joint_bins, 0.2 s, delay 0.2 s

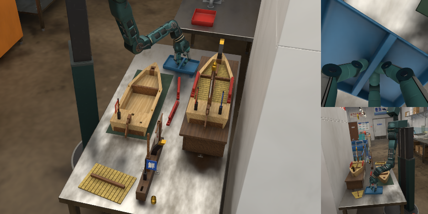R joints -28 11 91 -35 -82 -120, 459 131 21, 0 0 -100, -83 55 0, 8, tips 0 -21 153, 6 4 153, -7 4 152. Torso joints 727. Base. Camera -146 -1732 1294, 20 74 -64, 97 -23 2

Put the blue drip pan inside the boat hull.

128 128 132 128 124 125 57 128 129 127 127 127 126 129 127 126 128 128 128 128
